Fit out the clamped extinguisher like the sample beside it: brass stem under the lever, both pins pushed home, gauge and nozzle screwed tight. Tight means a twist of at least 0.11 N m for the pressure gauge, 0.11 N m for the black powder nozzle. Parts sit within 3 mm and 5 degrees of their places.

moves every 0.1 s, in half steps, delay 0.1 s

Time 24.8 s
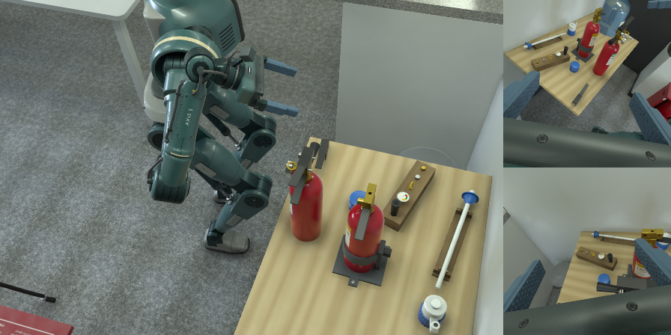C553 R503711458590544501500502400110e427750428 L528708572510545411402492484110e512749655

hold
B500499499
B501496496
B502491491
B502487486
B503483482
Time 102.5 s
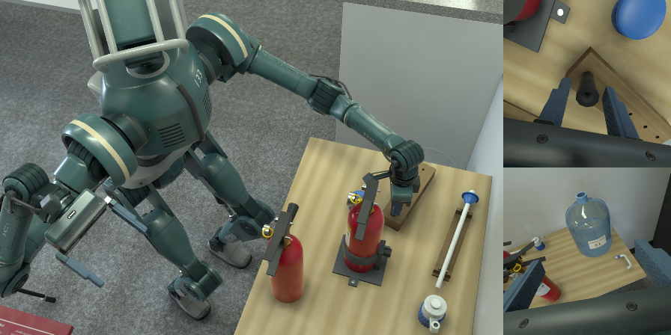C553 R422711361577544454447502415110e342750375 L567812444500600499511501599040e524765506

L500516500
hold
hold
L500498500500500500460
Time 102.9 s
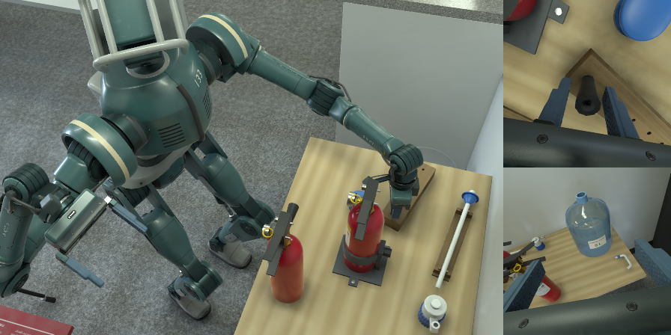C553 R422711361577544454447502415110e342750375 L567814444500600499511501599040e524766506

hold
L500500500
hold
hold
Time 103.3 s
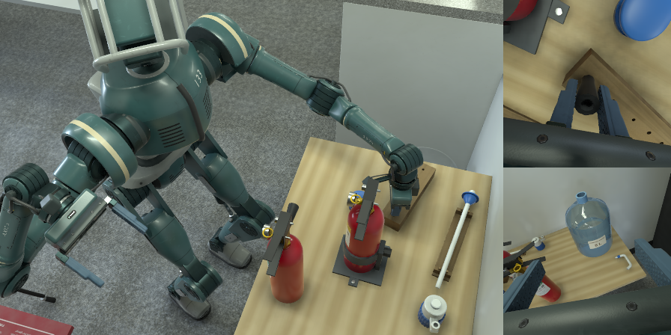C553 R422711361577544454447502415110e342750375 L567814444500600499511501599024e524766506

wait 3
L500472500497500501500
L498446499494498501500
L497440498482494505500e506500520
L494452498474490512500
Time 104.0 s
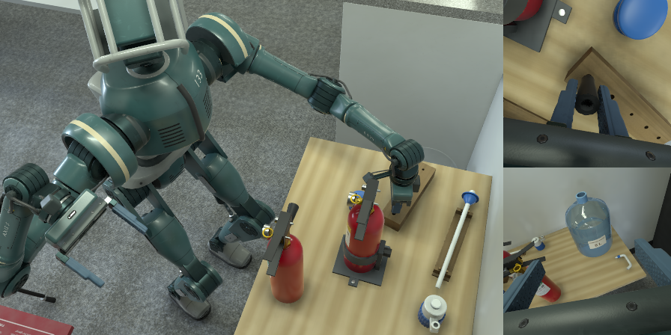C553 R422711361577544454447502415110e342750375 L567805444499600493509507599024e525765508

L491460499467486514500
L489458498467486514500
L488458500467488514500
L488456500468488517500
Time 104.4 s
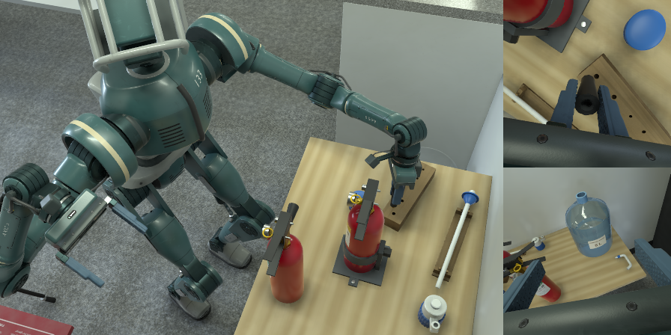C553 R422711361577544454447502415110e342750375 L565798443491596472499528596024e525768516

L487456501468488517500
L485454502468490517500
L485454502469490518500
L485454502468490520500e486522517
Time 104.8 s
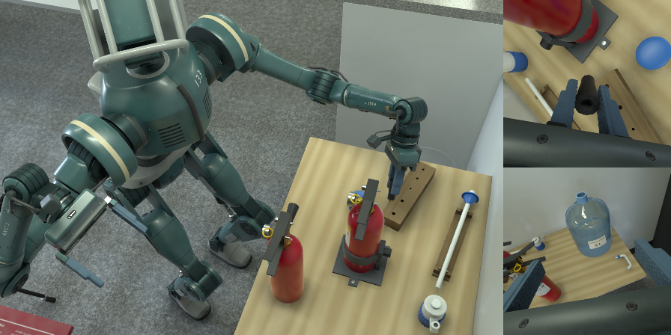C553 R422711361577544454447502415110e342750375 L562788444483585450487549586024e523771522

L483456501468490520500e484526514
L481456500468492520500
L482456498470492521500
L482458498470492521500
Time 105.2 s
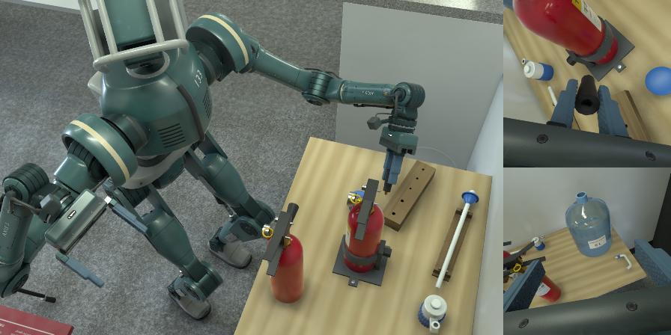C553 R422711361577544454447502415110e342750375 L558778444476568431474564572024e520776525

L482460495470492521500
L482462495469492523500
L484462492470494524500
L482466491470496524500e474526485
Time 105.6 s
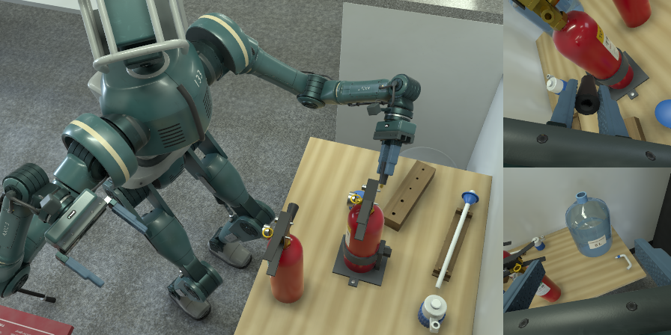C553 R422711361577544454447502415110e342750375 L554769443470544415457573553024e516782526

L484468488472496522500e472528480
L484472485470496524500
L485474483470498524500
L486480481472498522500
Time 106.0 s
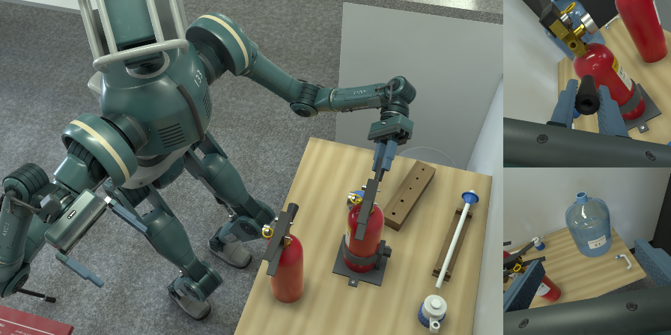C553 R422711361577544454447502415110e342750375 L551763440467520408443574536024e510787522

L489484481476498518500
L492490483480498516500
L494494487485500512500
L497498491490500508500
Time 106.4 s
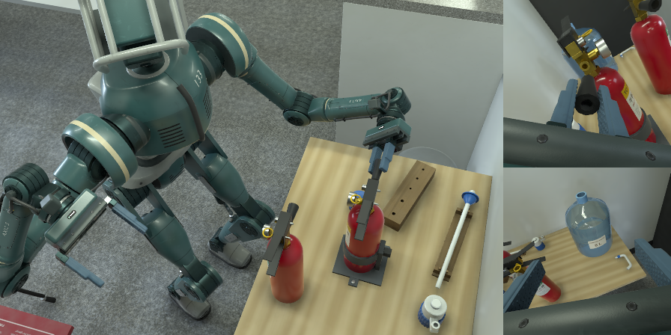C553 R422711361577544454447502415110e342750375 L549761437467503406435571526024e505791518

L499498494
hold
hold
hold
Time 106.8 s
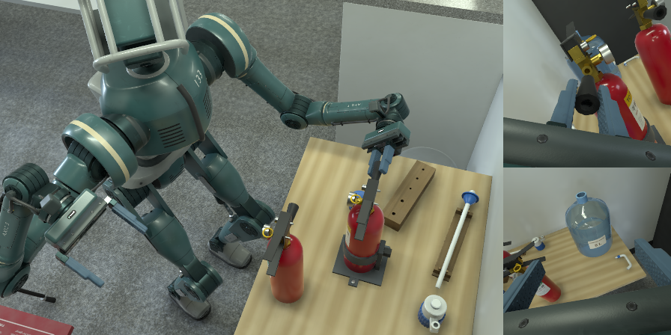C553 R422711361577544454447502415110e342750375 L549760436467500406433571524024e505791517

L494498487500498500500
L488496474498496499500
L488498471
L491498477500498500500
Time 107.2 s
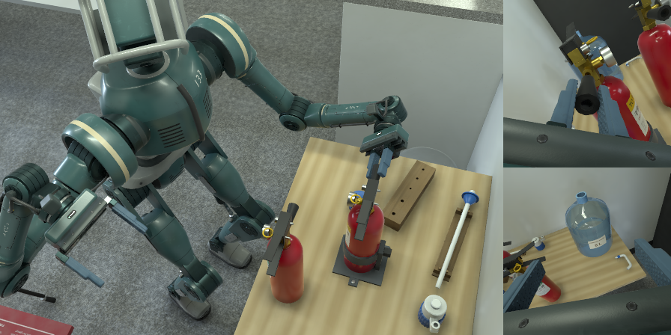C553 R422711361577544454447502415110e342750375 L547760432468499405433571522024e504792516

L494500480
L494500480499500494500
L496500488489500465500e495500485
L498500496478500434500
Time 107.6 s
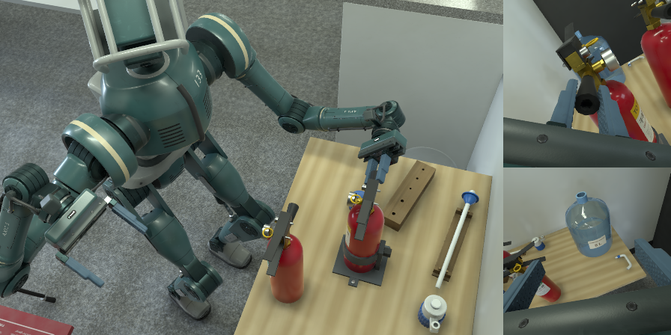C553 R422711361577544454447502415110e342750375 L546760429469500405440577520024e503792513

L497496498471500415500
L497496498472500411500
L497496498472500411500
L498496499473502416500e500498493
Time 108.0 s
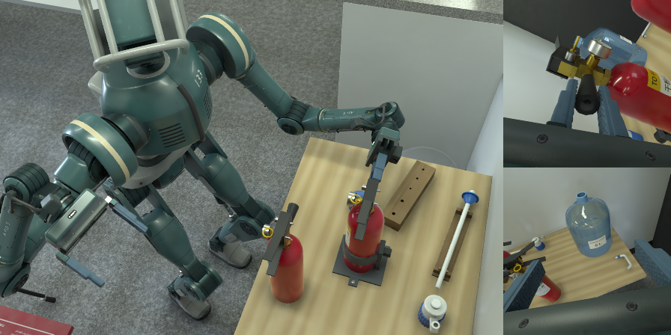C553 R422711361577544454447502415110e342750375 L546760429469499405496600500024e503792513

L500496504483502444500
L501496510
hold
hold
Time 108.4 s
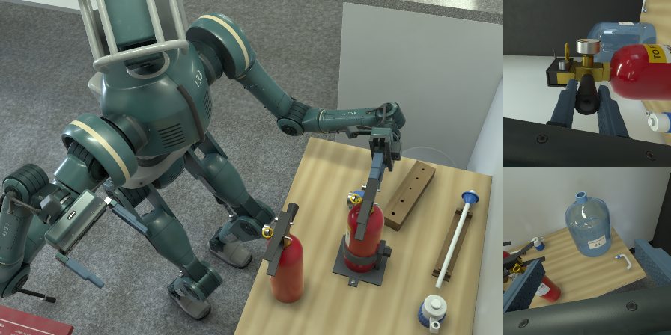C553 R422711360577545454447502415110e342750375 L546760429468499405519598492024e502792512

hold
L501498503
L499500497501500498511
L499500497
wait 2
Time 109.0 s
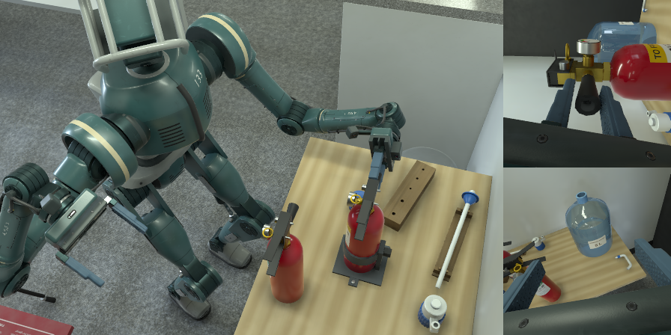C553 R422711361577544454447502415110e342750375 L546760429468499405520598492035e503792512

L500500500503500507500
L500500500515500543500
L500500500528500582500
L500500500534500603500e500500500
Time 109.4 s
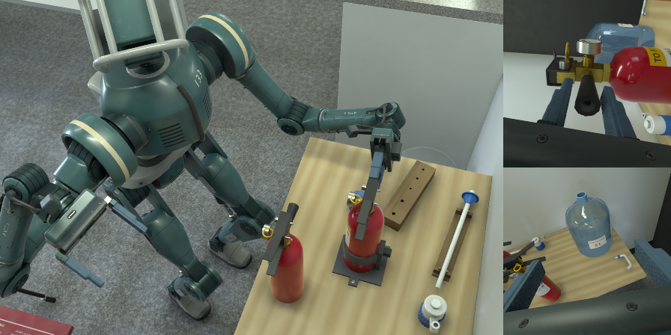C553 R422711361577544454447502415110e342750375 L546760428468499405500600499035e503792513

L500500500536500606500
L500500500536500606500
L500500500535500608500e499500502
L500502500535500608500
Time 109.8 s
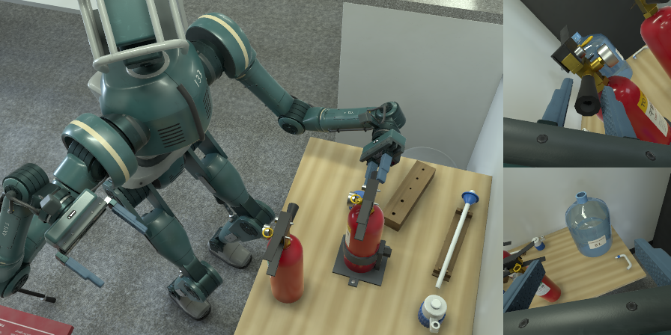C553 R422711361577544454447502415110e342750375 L546760428468500405432570523035e503792513

L500502500535500608500
L500500500536500606500e501502503
L500500500536500606500
L500498500535500608500
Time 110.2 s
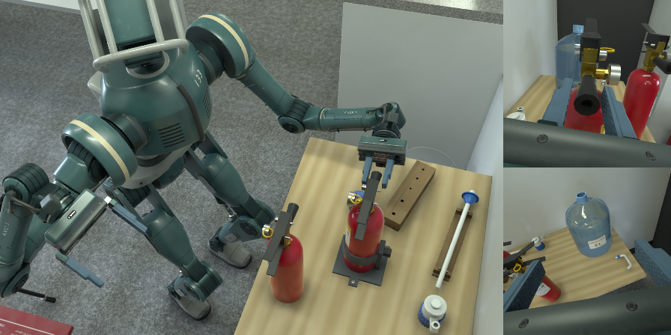C553 R422711361577544454447502415110e342750375 L546760428468500405405495532035e504792514

L500500500535498608500e500500504
L500500500536498606500
L500500500535500608500
L500500500535500608500e502498504
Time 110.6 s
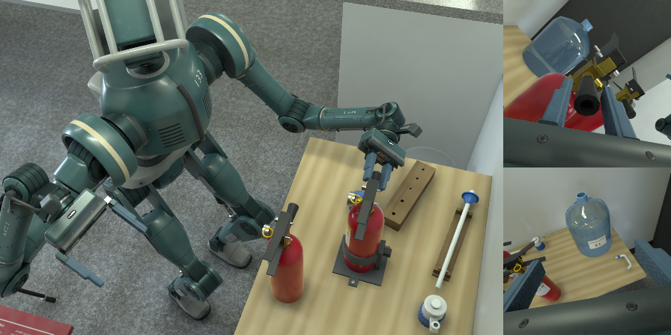C553 R422711361577544454447502415110e342750375 L546760428469500405438424521035e504791515

L500500500535500608500
L500500500536500606500
L500500500535500608500e502500504
L500500500535500608500
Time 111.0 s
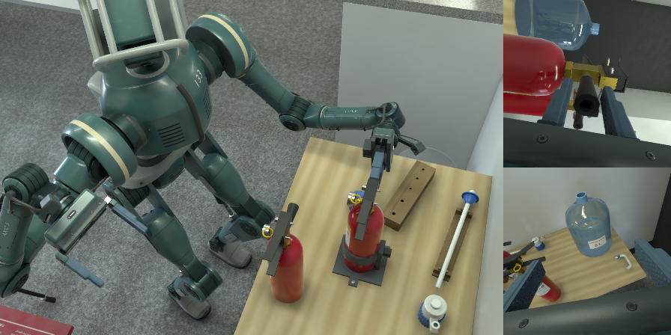C553 R422711361577544454447502415110e342750375 L546760428469500405510401497035e505791516

L500500500535500608500
L502500501536500606500e503498507
L500500500536500606500
L498500499535500608500
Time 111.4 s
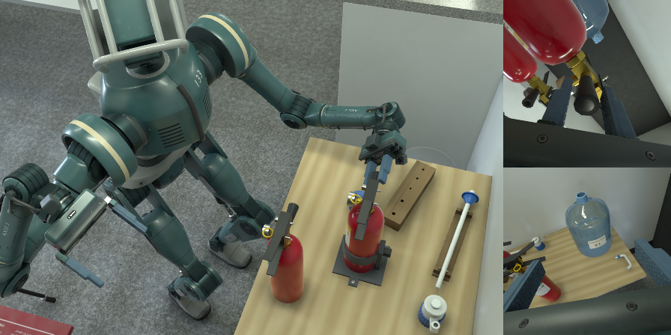C553 R422711361577544454447502415110e342750375 L546760428469500405581448473035e505791517

L500500500535500608500e503500507
L502500501535500608500
L500500500536500606500
L500500500536500606500e503496509
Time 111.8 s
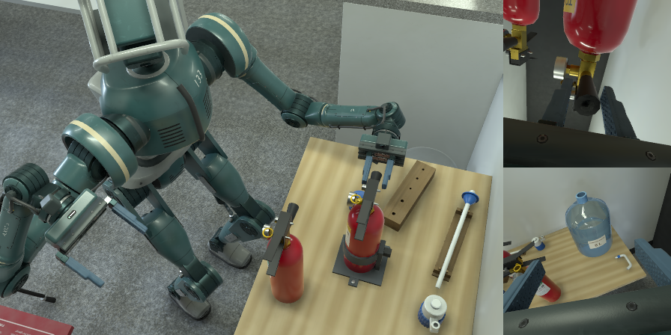C553 R422711361577544454447502415110e342750375 L546760428469500405594517469035e506790519

L500500500533500600500
L500500500520500565500
L500500500507500526500
hold
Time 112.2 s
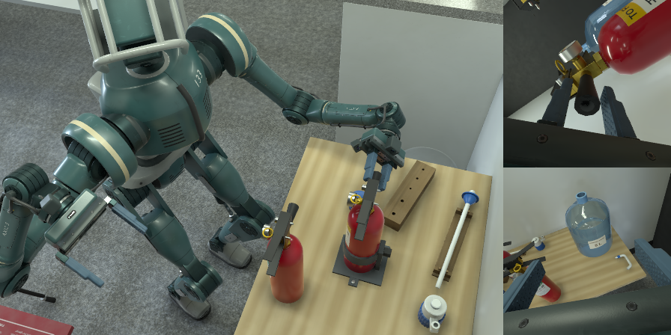C553 R422711361577544454447502415110e342750375 L546760428469500405568570477035e507790520

hold
L500500500500500500465
hold
hold
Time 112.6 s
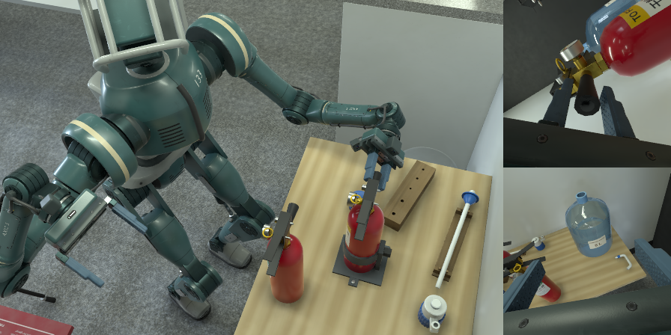C553 R422711361577544454447502415110e342750375 L546760428468499405567570477026e507790520

hold
L500500500498500492500
L500500500486500455500
L500500500472500418500e495504490
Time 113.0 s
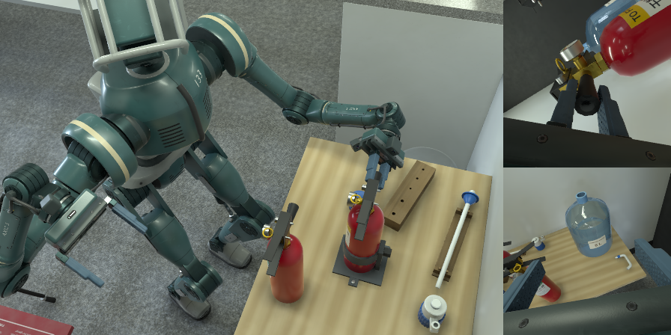C553 R422711361577544454447502415110e342750375 L546760428468499405571566476024e507790520

L500500500466500397500
L500500500466500393500
L500500500465498392500e494502491
L500500500465498392500
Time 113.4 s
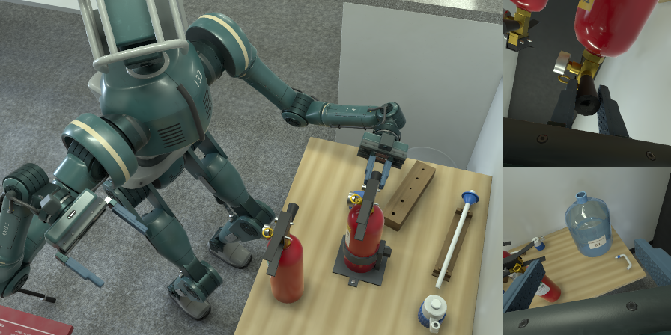C553 R422711361577544454447502415110e342750375 L546760428468499405595496468024e506790518

L500500500465498392500
L500500500465498392500e495504492
L500500500465498392500
L500500500465500392500
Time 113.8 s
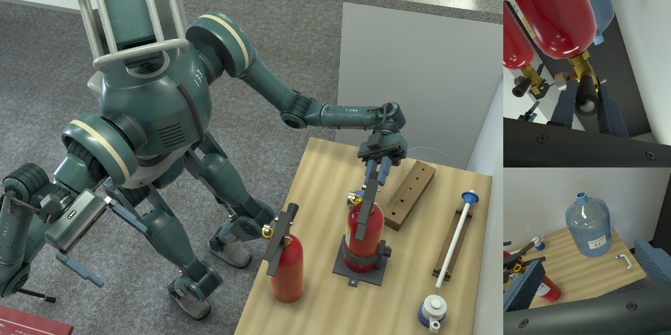C553 R422711361577544454447502415110e342750375 L546760428468499405562424480024e505791517

L500500500465500392500e495502492
L499500502465500392500
L499500502466500393500
L499500502466500393500e499500494
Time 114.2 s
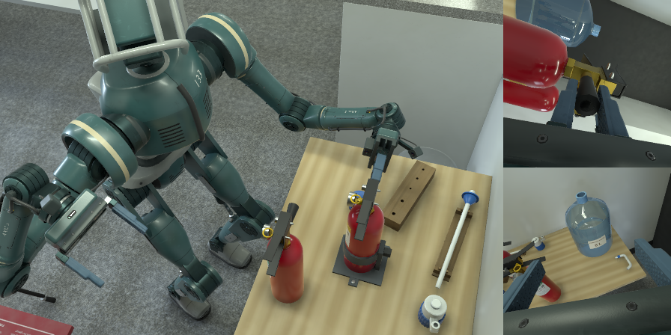C553 R422711361577544454447502415110e342750375 L546760428469498405491401505024e504791515

L500500500468500391500
L500500500466498390500
L500500500466498390500e498502496
L500500500466498393500
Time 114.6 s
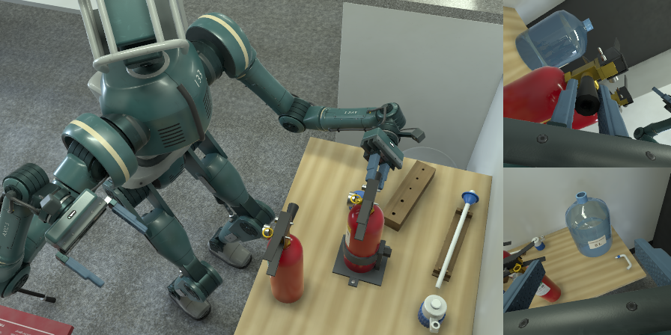C553 R422711361577544454447502415110e342750375 L546760428468499405420448528024e504791514

L500500500466498393500
L502500501465498392500e497502498
L502500501465498392500
L502500501465498392500
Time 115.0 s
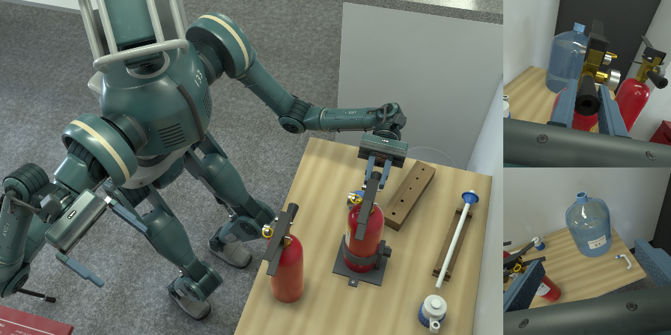C553 R422711361577544454447502415110e342750375 L546760428468499405407516532024e503792513

L502500501465498392500e495502497
L499500502465498392500
L499500502465498392500
L499500502465500392500
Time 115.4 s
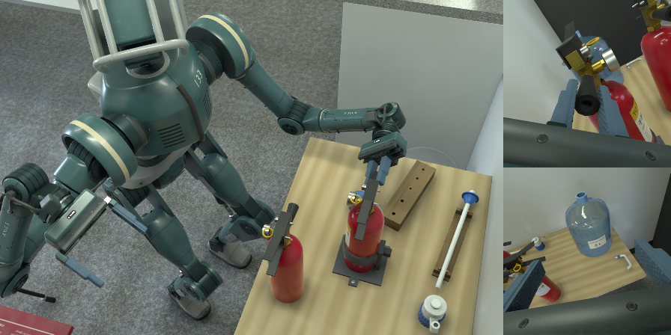C553 R422711361577544454447502415110e342750375 L546760428469499405455588514024e503792513

L499500502465500392500e499500494
L499500502467500400500
L499500502480500435500
hold
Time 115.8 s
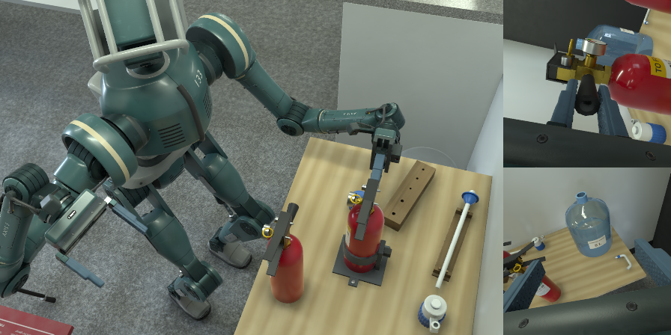C553 R422711361577544454447502415110e342750375 L546760428469498405515599493024e502792512

hold
L501500503503500499500
hold
L499500502503500499511
hold
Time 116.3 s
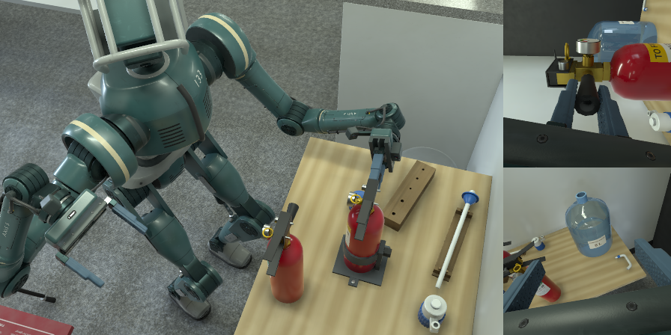C553 R422711361577544454447502415110e342750375 L546760428469498405520598491026e502792512

hold
hold
L500500500503500507500
L500500500515500543500
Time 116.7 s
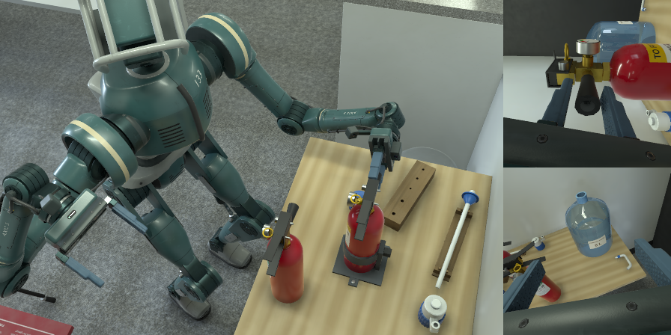C553 R422711361577544454447502415110e342750375 L546760428469499405520598493035e503792512

L500500500528500582500e501500498
L500500500534500603500
L500500500535500608500
L500500500535500608500e501498503
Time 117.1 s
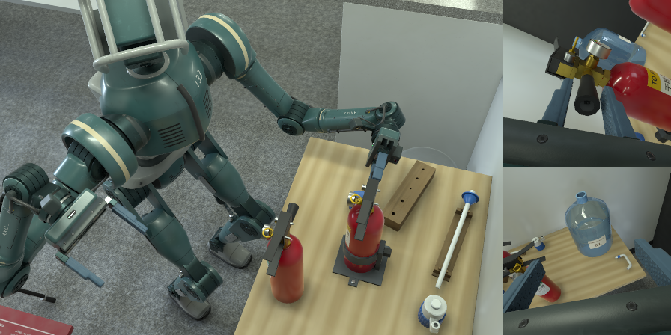C553 R422711361577544454447502415110e342750375 L546760428469500405464592512035e503792513

L500502500535500608500
L500500500535500608500
L500500500535500608500e502500501
L500500500535500608500
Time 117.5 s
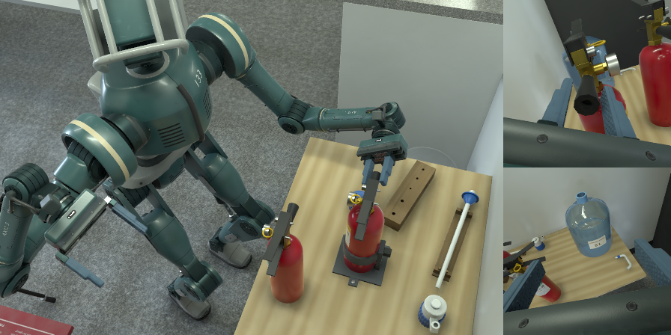C553 R422711361577544454447502415110e342750375 L546760428468500405411535529035e503792514

L500500500536500606500
L500500500536500606500e501500503
L502500501535500608500
L500500500535500608500
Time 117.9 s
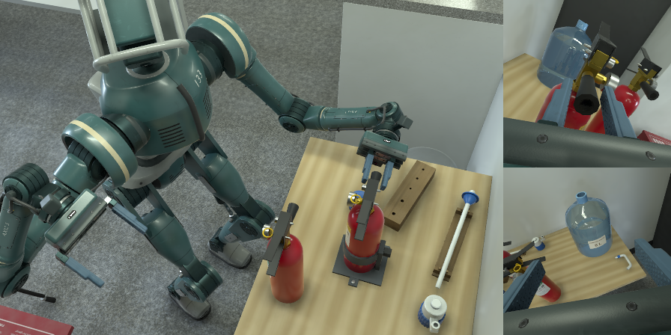C553 R422711361577544454447502415110e342750375 L546760428468500405415456529035e504791514

L500500500536500606500e501500506
L500500500536500606500
L500500500535500608500
L500500500535500608500e501500503
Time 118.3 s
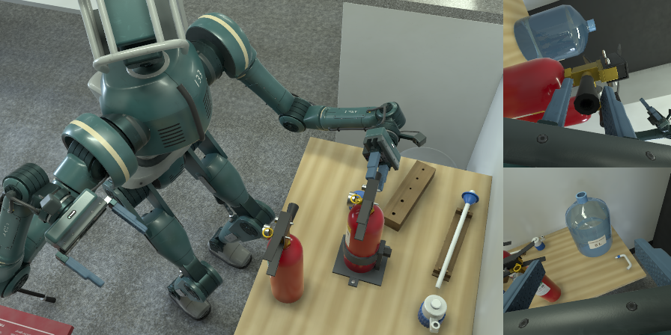C553 R422711361577544454447502415110e342750375 L546760428468500405472405510035e504791516

L500500500536500606500
L500500500536500606500
L500500500536500606500e501498506
L500500500535500608500
